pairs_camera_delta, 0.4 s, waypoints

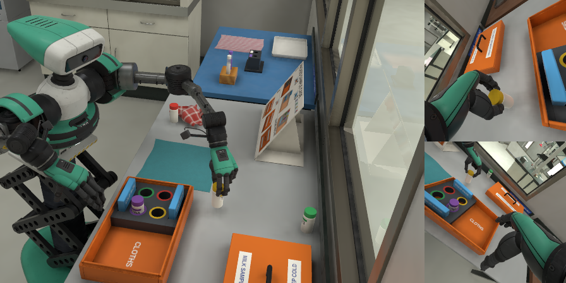R -349 152 1156, -3 83 55, 100 5 -2, 96, tips 15 -12 123, 21 106 124, 4 106 125, -13 107 122, -28 104 102. L 19 152 1427, -4 83 55, -34 -53 78, 31, tips 15 -22 124, 24 -67 126, 6 -68 125, -10 -40 57, -21 -41 52. Base. Camera 1014, 4 -83 -55

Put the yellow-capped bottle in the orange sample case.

R: position x=-1 y=+0 z=+0 | L: position x=-27 y=-61 z=-54 rotation rx=-0.2 ry=+3.0 rz=+1.8 grip=-15 thumb thumb_x=+2 thumb_y=-21 thumb_z=-5 index index_x=-1 index_y=+10 index_z=-3 middle middle_x=+0 middle_y=+11 middle_z=-4 ring ring_x=+0 ring_y=-2 ring_z=-1 little little_x=+0 little_y=+0 little_z=+0 | base forward=+0 left=+0 turn_left=+0.0
